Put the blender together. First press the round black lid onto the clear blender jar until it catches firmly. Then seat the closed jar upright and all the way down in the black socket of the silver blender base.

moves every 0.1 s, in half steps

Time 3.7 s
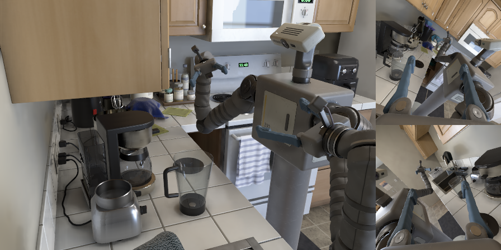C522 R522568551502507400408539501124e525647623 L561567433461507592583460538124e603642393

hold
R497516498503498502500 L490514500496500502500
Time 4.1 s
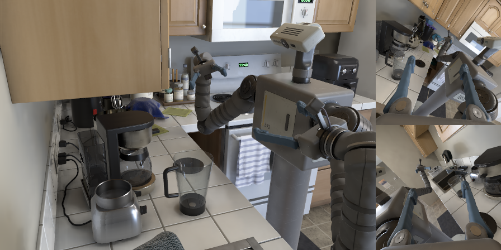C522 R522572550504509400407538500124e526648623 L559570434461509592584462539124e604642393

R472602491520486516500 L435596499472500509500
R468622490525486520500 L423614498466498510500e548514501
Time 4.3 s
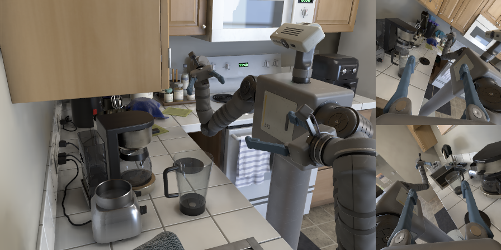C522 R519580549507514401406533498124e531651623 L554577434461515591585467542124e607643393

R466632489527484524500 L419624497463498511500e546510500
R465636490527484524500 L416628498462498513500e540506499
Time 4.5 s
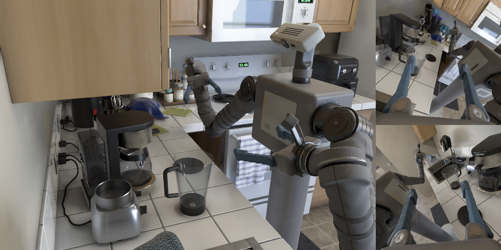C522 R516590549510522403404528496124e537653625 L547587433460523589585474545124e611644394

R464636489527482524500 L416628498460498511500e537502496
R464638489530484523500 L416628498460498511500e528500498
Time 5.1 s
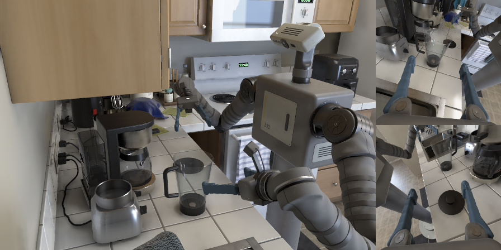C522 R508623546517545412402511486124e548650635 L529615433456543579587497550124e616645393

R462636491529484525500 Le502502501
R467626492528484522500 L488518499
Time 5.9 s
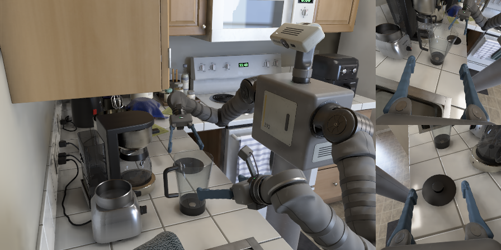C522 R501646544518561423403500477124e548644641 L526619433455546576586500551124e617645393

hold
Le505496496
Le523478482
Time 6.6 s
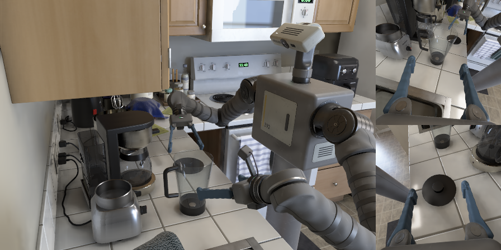C522 R501646544518561423403500477124e548644641 L526619433455547576586500550124e623637387

Le554412454
Le551408458
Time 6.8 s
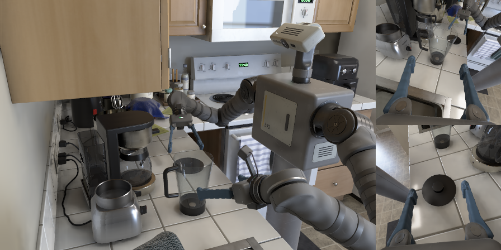C522 R501646544518561423403500477124e548644641 L526619433456547576586500550124e628630383

Le541416465
hold
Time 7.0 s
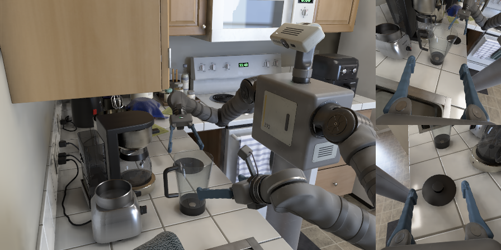C522 R501646544518561423403500477124e548644641 L526619433455547576586500550124e631623380

hold
hold
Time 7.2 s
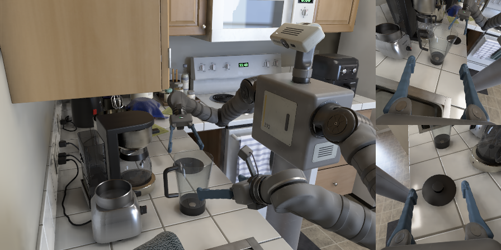C522 R501646544518561423403500477124e548644641 L526619433455547576586500550124e633619379

hold
hold
R505516482500500500468
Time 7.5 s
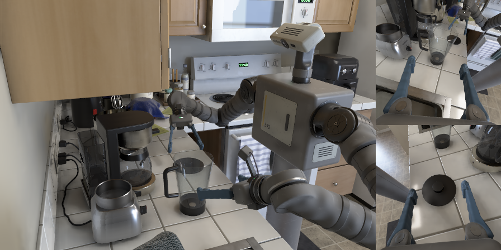C522 R501646544518561423403500477124e548644641 L526619433455546576586500551124e633619379

R511532466500500500460e504524481
R514544456500500500460e507530476
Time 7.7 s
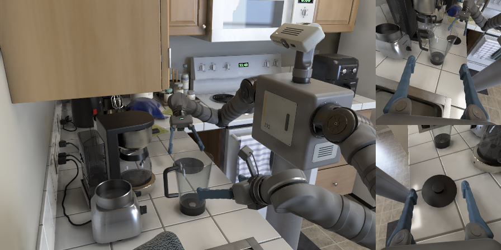C522 R502648542518561423403500477124e548645640 L526619433455546576586500551124e633619379

R511544459500500500460e509530477
R509540472500500500460
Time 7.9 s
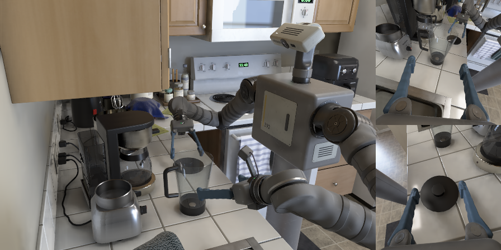C522 R503652539518561423403500477098e548648638 L526619433455546576586500551124e633619379

R504534483500500500472
R503524492
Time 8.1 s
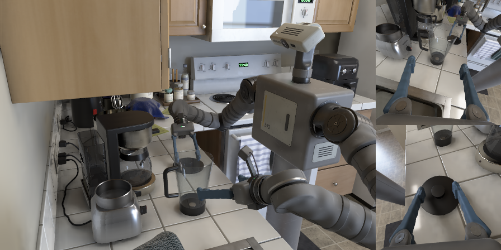C522 R503655537518561423403500477070e549649637 L526619433455546576586500551124e633619379

hold
hold
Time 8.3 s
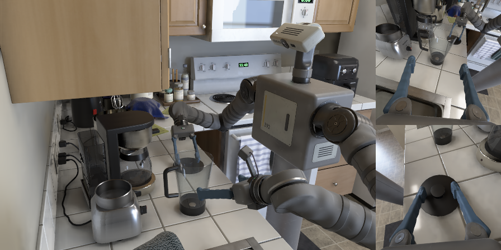C522 R504656537518561423403500477070e550649637 L526619433455546576586500551124e633619379

R500502500
hold
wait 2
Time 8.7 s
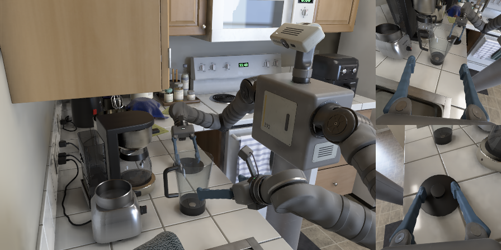C522 R504656537518561423403500477070e550649637 L526619433455546576586500551124e633619379

hold
R500500500500500500464
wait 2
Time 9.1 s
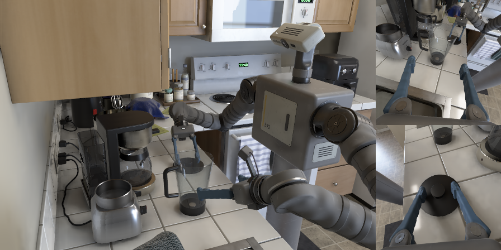C522 R504656537518561423403500477065e550649637 L526619433455546576586500551124e633619379

hold
hold
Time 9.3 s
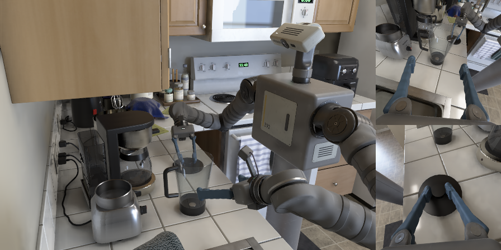C522 R504656537518561423403500477038e550649637 L526619433455546576586500551124e633619379

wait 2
R500500500500500500495
R500486500
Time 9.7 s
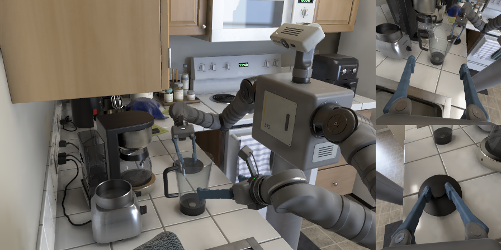C522 R504656537518561423403500477038e550649637 L526619433455546576586500551124e633619379

R500460500
R499426494500502500500
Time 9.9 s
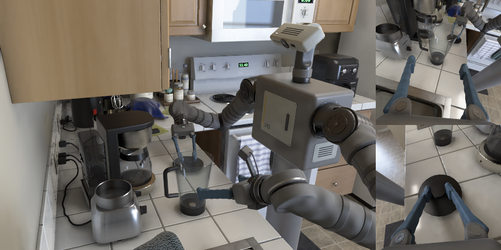C522 R503653537518561423403500477038e549649637 L526619433455546576586500551124e633619379

R500394486500506500500e440484488
R501374471500510500500e423484474
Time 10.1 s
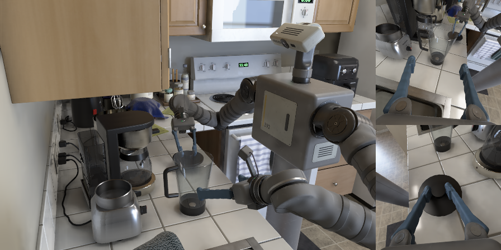C522 R503645535517562423402500479038e545647637 L526619433455546576586500551124e633619379

R502366458500514500500e407482462
R502366448500516500500e395474451
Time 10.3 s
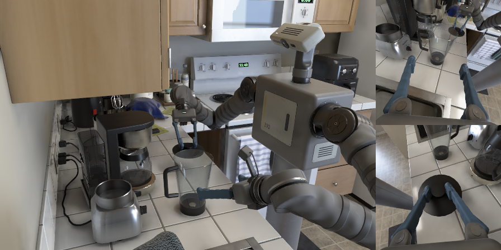C522 R504634532514562423402500483038e538646634 L526619433455546576586500551124e633619379

R504368442498516499500e386466443
R502368441497518501500e382456435
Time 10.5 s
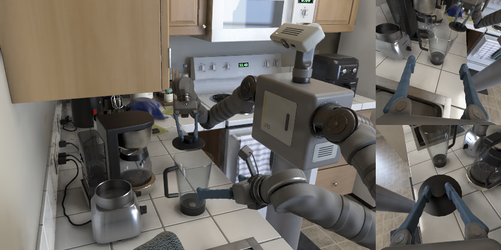C522 R504624527510563423401500487038e528643630 L526619433455547576586500551124e633619379

R503368439497518501500e378444427
R503372432497518501500e377432417
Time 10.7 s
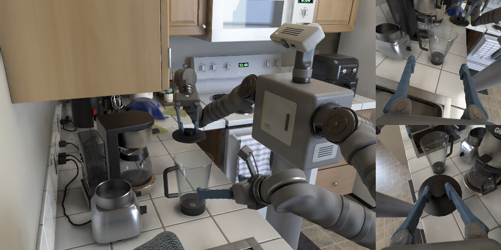C522 R504613523506562422400500492038e519639625 L526619433455547576586500551124e633619379

R504382417497516501500e379424401
R506406400497514501500e391430388
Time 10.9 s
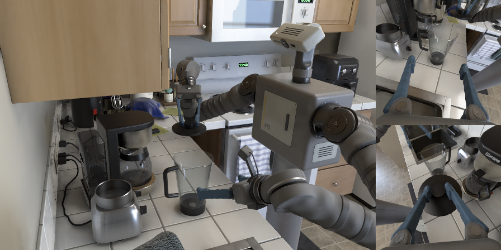C522 R504604516503562422400500497038e508633618 L526619433455547576586500550124e633619379

R509436382e409444376
R511466369497506501500e431464372
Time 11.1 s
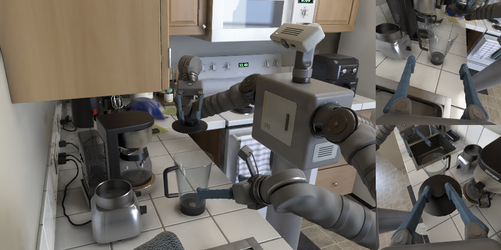C522 R505599507501562422400500499038e500627608 L526619433455547576586500550124e633619379

R509490360e450478373
R510504356e464490373
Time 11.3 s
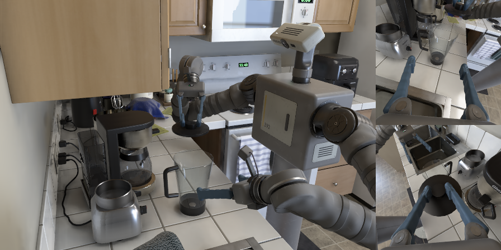C522 R505598496500562422400500500038e495625598 L526619433455547576586500550124e633619379

R511514354e476496376
R510518363e485500385
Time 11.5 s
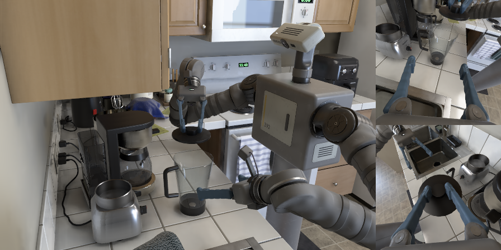C522 R506599484500562422400500500038e492624588 L526619433455547576586500550124e633619379

R509522378e494504401
R507522398e500508420
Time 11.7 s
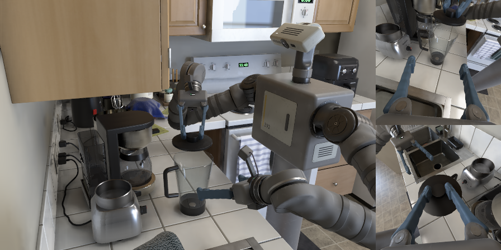C522 R507601474500562422400500500038e491624580 L526619433455547576586500551124e633619379

R505522419e504510437
R504518442e506510456
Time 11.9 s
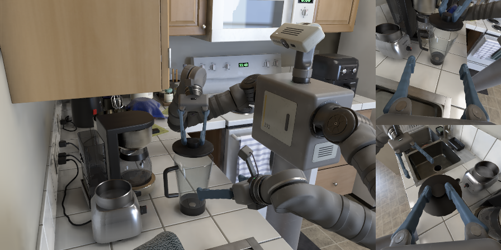C522 R507603468500562421400500500038e491624574 L526619433455546576586500551124e633619379

hold
hold
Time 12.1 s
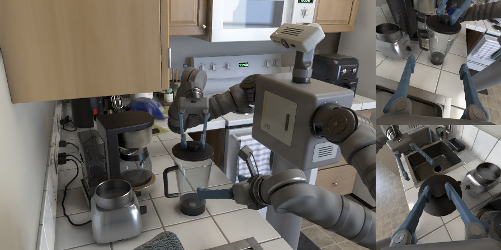C522 R507604465500562421400500500038e492625571 L526619433455546576586500551124e633619379

hold
hold
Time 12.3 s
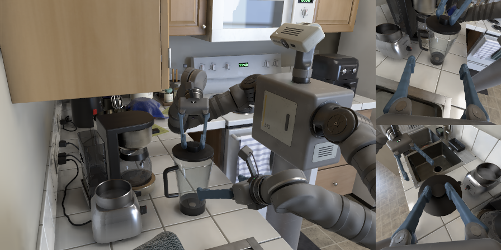C522 R507604465500561421400500500038e492625571 L526619433455546576586500551124e633619379

R503516499500500500490
R506530499
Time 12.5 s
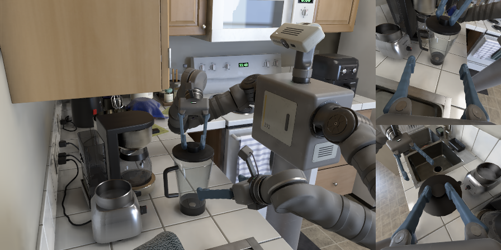C522 R507605465500562421400500500038e492625571 L526619433455546576586500551124e633619379

R506542499
R503544499
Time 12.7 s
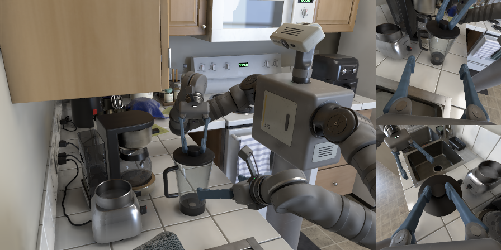C522 R508608465500561421400500500037e493628572 L526619433455546576586500551124e633619379

R500544500
R502544501
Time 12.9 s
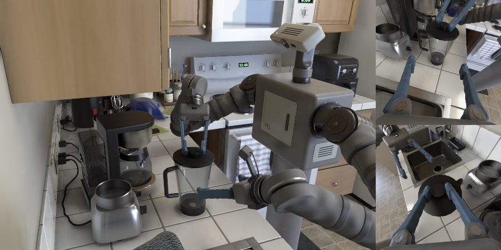C522 R508609465499560420400499500038e494630573 L526619433455546576586500551124e633619379

R500546500
hold
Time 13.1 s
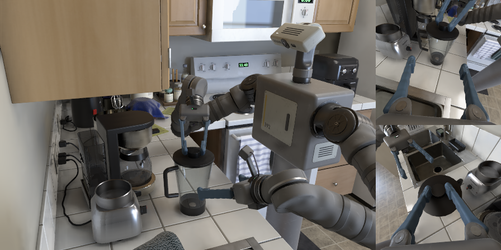C522 R508609465499559419400499500038e495631574 L526619433455546576586500551124e633619379

hold
hold
R501530498
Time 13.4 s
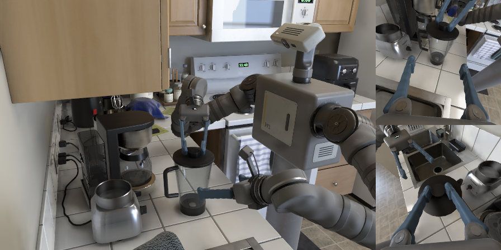C522 R508609465499558419400499500038e495631574 L526619433455546576586500551124e633619379

R501514498
R501500498e491482484
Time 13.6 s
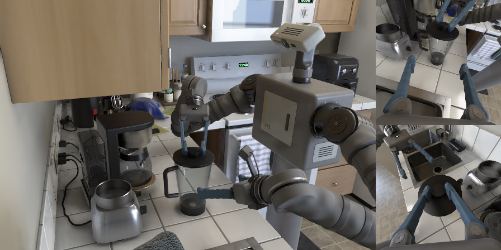C522 R508609465499559419400499501037e495631574 L526619433455546576586500551124e633619379

R501486498
R501484498
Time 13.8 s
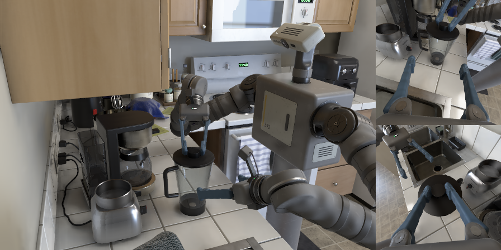C522 R508609465499561421400500501037e494629573 L526619433455546576586500551124e633619379

hold
R500486500
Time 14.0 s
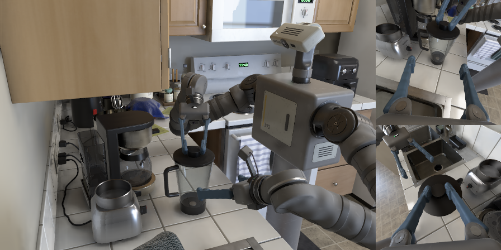C522 R508608465500562422400500500037e493628572 L526619433455546576586500551124e633619379

hold
hold
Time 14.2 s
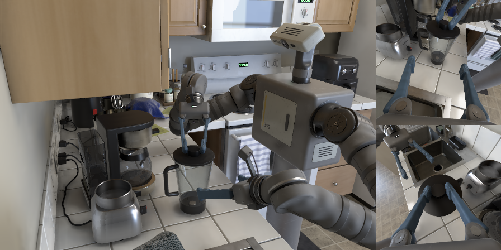C522 R508607465500562421400500500037e493628572 L526619433455546576586500551124e633619379

hold
hold
R501506503
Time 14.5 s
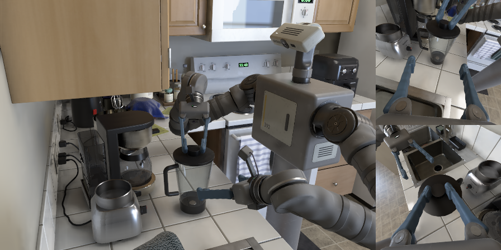C522 R508607465500562421400500500037e493628572 L526619433455546576586500551124e633619379

R502514501
R502514501
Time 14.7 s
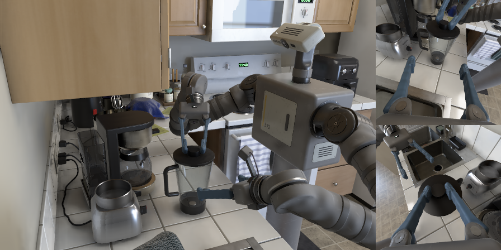C522 R508608465500562421400500500037e493628572 L526619433455546576586500551124e633619379

R500508500500500500530
hold
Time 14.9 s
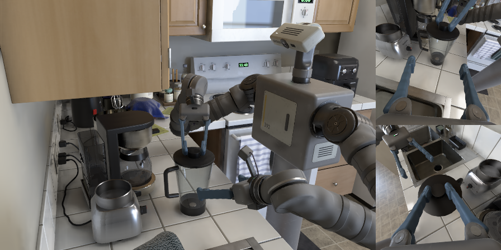C522 R508609465500561421400500500037e494629572 L526619433455546576586500551124e633619379

hold
hold
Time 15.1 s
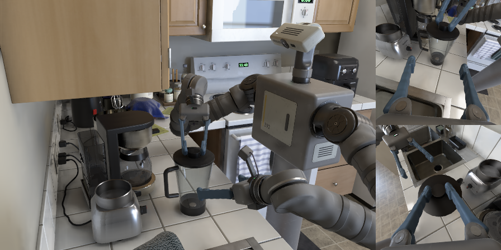C522 R508609465500561421400500500046e494629573 L526619433455546576586500551124e633619379

hold
hold
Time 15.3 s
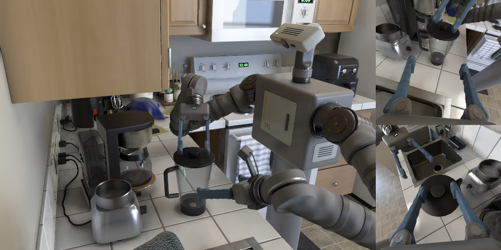C522 R508609465499561421400500500067e494629573 L526619433455546576586500551124e633619379

R502500501
R502482511
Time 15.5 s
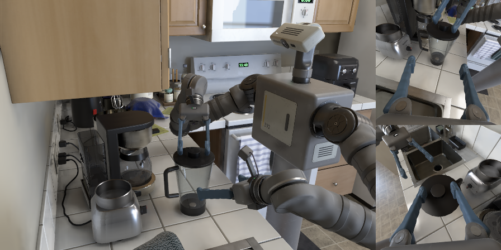C522 R508609465500561421400500500067e494629573 L526619433455546576586500551124e633619379

R503462527500500500514
R508444552
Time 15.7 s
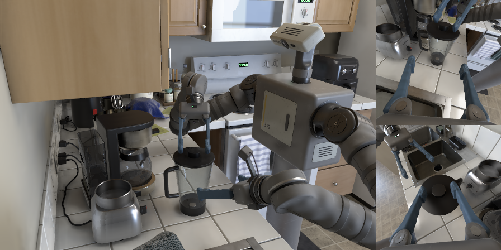C522 R508607466500562421400500500068e493627573 L526619433455546576586500551124e633619379

R517440577500500500530 L498502503
R525450598e490474554 L489516519498500499500
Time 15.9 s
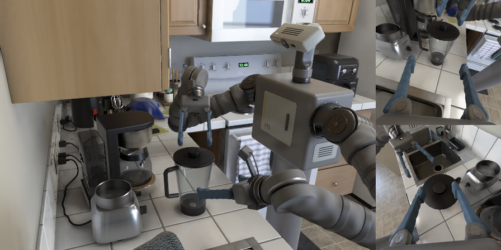C522 R509602471499561421400500501086e491624576 L526619433455546576586500551124e633619379

R532462612500500500528e496484565 L478532538497500498500
R536472617e503492573 L470546554
